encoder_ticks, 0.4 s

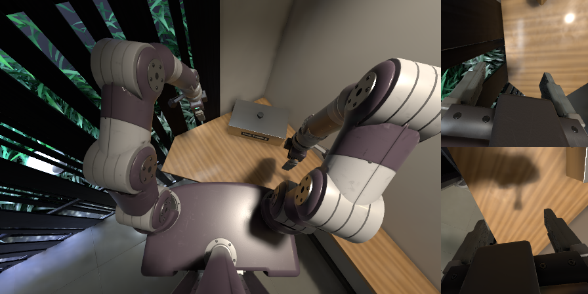R joints 23 -6 41 124 0 21 -92, 278 -284 1034, 1 -1 -100, 93 -36 1, 90. L joints -12 20 23 97 0 25 -64, 499 97 1073, 26 -5 -96, -94 -25 -24, 88. Torso joints 805. Base. Head 0 63. Camera 5 0 1661, 45 0 -89, 0 -100 0
2314,1979,2513,3456,2043,2283,1004,90,1913,2271,2304,3155,2046,2334,1319,88,805,0,0,2048,2050,2764

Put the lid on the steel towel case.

2316,1983,2513,3452,2040,2283,1004,90,1913,2271,2304,3155,2045,2334,1319,88,805,0,0,2048,2050,2764
